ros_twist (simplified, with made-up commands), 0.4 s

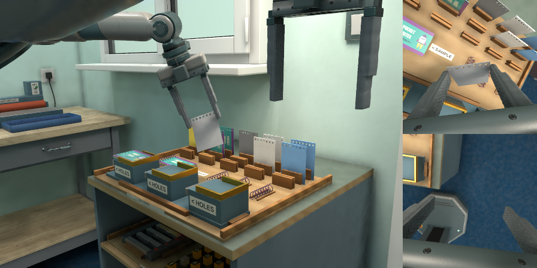R 529 -234 290, 0 0 -100, 0 -100 0, 128. L 698 191 181, 30 -17 -94, 57 -76 32, 74. Base. Camera 42 -500 360, 67 71 -23, 72 -69 -3

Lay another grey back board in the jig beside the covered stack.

right_twist: {linear: {x: 0.000, y: 0.001, z: 0.000}, angular: {x: 0.00, y: 0.00, z: 0.00}}
right_gripper: {position: 0.128}
left_twist: {linear: {x: -0.145, y: 0.026, z: -0.044}, angular: {x: -0.77, y: 0.77, z: 0.78}}
left_gripper: {position: 0.072}
cmd_vel: {linear: {x: 0.000, y: 0.000}, angular: {z: 0.000}}
